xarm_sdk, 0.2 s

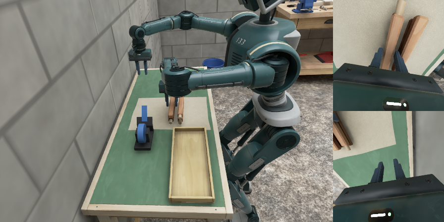R 568 -153 953, 0 1 -100, 100 -1 0, 28. L 408 -1 848, 1 2 -100, -100 2 -1, 31. Base. Camera 319 936 1467, 10 -81 -57, -99 -8 -7
right.set_servo_cartesian([568.2, -152.6, 953.2, 179.8, -0.5, 89.3])
right.set_gripper_position(215)
left.set_servo_cartesian([408.1, -1.3, 847.9, -179.4, 1.3, -91.1])
left.set_gripper_position(238)
base.move(0.0, 0.0, 0.0)

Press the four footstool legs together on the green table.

right.set_servo_cartesian([568.4, -152.8, 953.3, 179.8, -0.5, 89.3])
left.set_servo_cartesian([408.1, -1.3, 861.9, -179.4, 1.3, -91.1])
base.move(-0.2, 0.1, 0.0)
